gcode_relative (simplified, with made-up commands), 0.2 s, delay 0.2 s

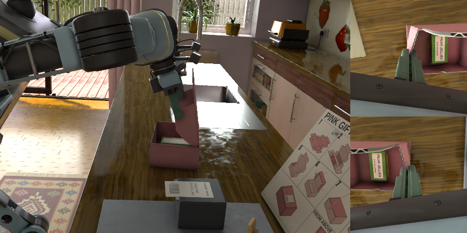R 542 -117 953, 34 -3 -94, 3 -100 4, 2. L 581 75 952, 32 -12 -94, -45 -89 -4, 2. Base. Camera 373 -1066 1270, 16 93 -32, 99 -15 7

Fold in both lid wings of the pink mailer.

T1 G91 G1 X0.4 Y7.1 Z-0.5 A1.5 B-0.5 C-7.8 S0.0
T2 G91 G1 X-1.9 Y-6.5 Z-0.6 A-1.8 B-0.2 C8.2 S0.3
